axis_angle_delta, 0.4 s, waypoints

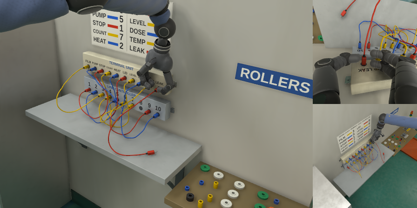R 983 -330 220, 8 21 -97, -17 97 19, 24, tips 0 -23 158, 15 22 160, -15 25 161. Base. Camera 162 -1105 697, 66 61 -43, 70 -72 5

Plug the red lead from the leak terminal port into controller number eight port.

position: -3.9 -7.0 0.7; rotation: -0.10 -0.34 -0.94 12.5; gripper: 2.2; thumb: 0.0 0.0 0.1; index: 0.0 0.1 0.0; middle: 0.0 -0.3 0.0
base: 0.0 0.0 0.0
